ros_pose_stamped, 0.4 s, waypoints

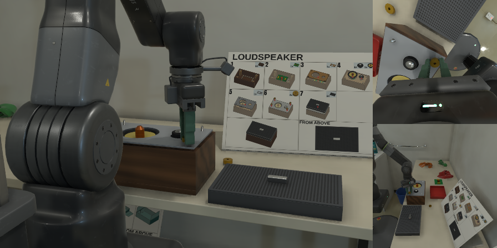R 414 -50 124, 0 0 -100, -83 -56 0, 23. Base. Camera -392 -328 381, 91 32 -26, 32 -95 -1
pose: {position: {x: 0.4137, y: -0.0496, z: 0.1237}, orientation: {x: 0.883, y: -0.470, z: -0.001, w: 0.001}}
gripper: {position: 0.0234}
base: {forward: 0.0000, left: 0.0000, turn_left: 0.000}

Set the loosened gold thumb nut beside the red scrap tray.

pose: {position: {x: 0.4136, y: -0.0500, z: 0.1238}, orientation: {x: 0.998, y: -0.069, z: -0.001, w: 0.001}}
gripper: {position: 0.0000}
base: {forward: 0.0006, left: -0.0003, turn_left: 0.001}
